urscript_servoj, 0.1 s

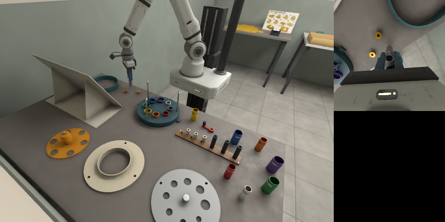R joints 41 23 127 -1 30 -14, 368 -272 83, -1 0 -100, -45 -89 0, 23. Torso joints 485. Base. Camera 990 458 578, -64 -44 -63, -60 80 5
servoj([0.7205, 0.4064, 2.2096, -0.0092, 0.5303, -0.2473])
rq_move(202)
set_torso([0.485])
set_base([0.000, 0.000, 0.0000])

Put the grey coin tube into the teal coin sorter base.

servoj([0.6447, 0.3161, 2.2920, -0.0078, 0.5410, -0.1742])
rq_move(254)
set_base([0.000, 0.000, -0.0001])
